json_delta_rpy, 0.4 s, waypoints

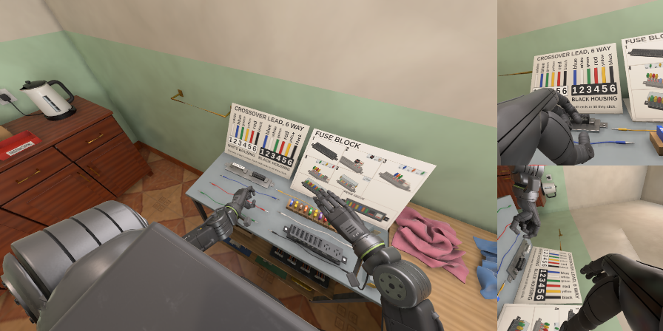R 417 -65 243, 73 27 -63, 11 86 50, 81, tips 13 -10 103, 18 89 104, 3 90 105, -11 90 102, -24 88 86. L 421 175 98, 58 -40 -71, -79 -48 -37, 6, tips 15 -26 91, 15 -53 92, 6 -36 62, -8 -34 55, -18 -33 50. Base. Head 29 50. Camera 119 37 699, 56 31 -77, 48 -88 0

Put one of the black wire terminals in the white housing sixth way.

{"right": {"position": {"x": 0.0, "y": -0.1, "z": 0.0}, "thumb": {"thumb_x": -0.1, "thumb_y": 0.0, "thumb_z": 0.0}, "index": {"index_x": 0.0, "index_y": -0.1, "index_z": 0.0}}, "left": {"position": {"x": -66.6, "y": -87.5, "z": -38.4}, "rotation": {"roll": 22.8, "pitch": 15.3, "yaw": -14.4}, "thumb": {"thumb_x": -0.1, "thumb_y": 0.1, "thumb_z": 0.1}, "index": {"index_x": 0.0, "index_y": -0.4, "index_z": 0.1}, "middle": {"middle_x": 0.0, "middle_y": -0.4, "middle_z": -0.6}, "ring": {"ring_x": 0.0, "ring_y": 0.0, "ring_z": 0.1}, "little": {"little_x": 0.3, "little_y": -0.1, "little_z": -0.6}}, "base": {"forward": 0.0, "left": -0.1, "turn_left": 0.0}, "head": {"pan": -0.1, "tilt": 0.0}}
